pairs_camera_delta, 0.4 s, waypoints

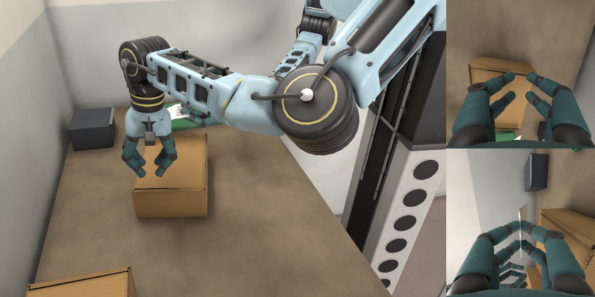R -92 -97 871, -98 18 6, 18 82 55, 0, tips 18 -7 130, 19 5 130, -19 6 130, -19 -6 130. L -146 34 698, -8 83 55, -98 4 -21, 17, tips 18 17 131, 19 -17 131, -19 -16 131, -19 16 131. Base. Camera 554, -1 -83 -55

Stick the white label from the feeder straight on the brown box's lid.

R: position x=+12 y=+57 z=-70 rotation rx=+0.4 ry=+4.2 rz=-4.4 thumb thumb_x=+0 thumb_y=+8 thumb_z=-4 index index_x=+0 index_y=-14 index_z=-7 middle middle_x=+0 middle_y=-13 middle_z=-6 ring ring_x=+0 ring_y=+14 ring_z=-7 | L: position x=+0 y=+0 z=+0 grip=+1 thumb thumb_x=+0 thumb_y=+0 thumb_z=+0 index index_x=+0 index_y=+0 index_z=+0 middle middle_x=+0 middle_y=+0 middle_z=+0 ring ring_x=+0 ring_y=+0 ring_z=+0 | base forward=+0 left=+0 turn_left=+0.0
